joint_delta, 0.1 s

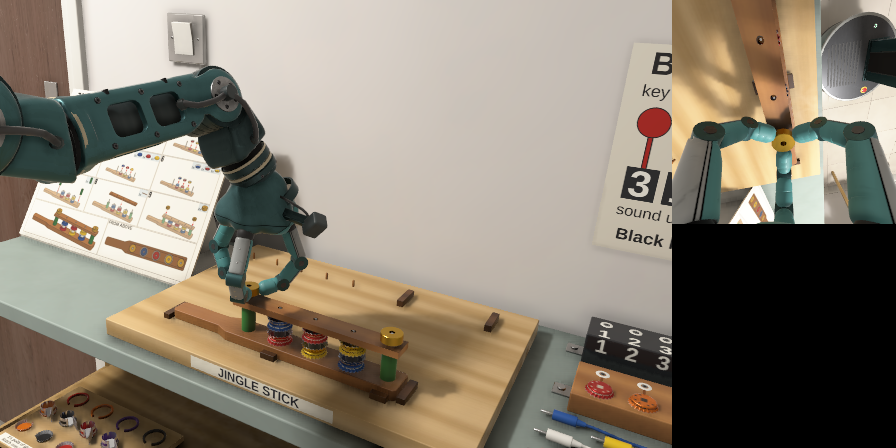R joints 3 21 75 -21 -68 -141, 535 -50 89, -7 6 -100, -78 62 9, 22, tips 0 -19 137, 17 10 136, -17 10 137. Torso joints 827. Base. Camera 16 -461 414, 82 46 -33, 50 -86 5

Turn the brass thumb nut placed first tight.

R480536442392384789485t500499500i499500500m501499499 B500500500
